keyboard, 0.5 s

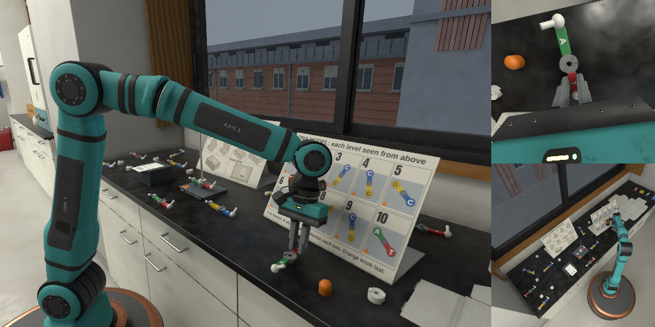R 126 394 601, -12 99 -13, -74 0 67, 15. Base. Camera 1231, 0 28 96, 100 1 0

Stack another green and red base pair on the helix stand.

> a66 r76 w90 q21 x6
